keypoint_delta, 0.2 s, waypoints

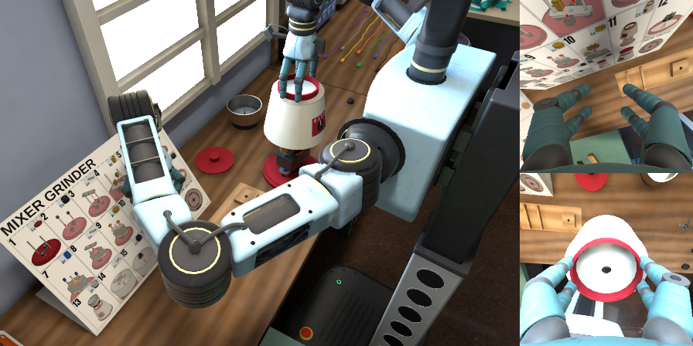R 91 511 821, 0 100 0, 41 0 91, 84, tips 19 -50 131, 19 50 132, -19 51 132, -19 -50 132. L -217 614 545, 1 100 0, 76 0 65, 43, tips 19 30 131, 19 -30 131, -19 -29 131, -19 30 131. Base. Camera 815, 0 70 71, 100 0 0

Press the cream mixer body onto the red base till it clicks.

R500501500507501513495501486t499534497i502448490m502448490r502551490 L500500500504500503497500497t500500500i500500500m500501500r500500500 B500500500
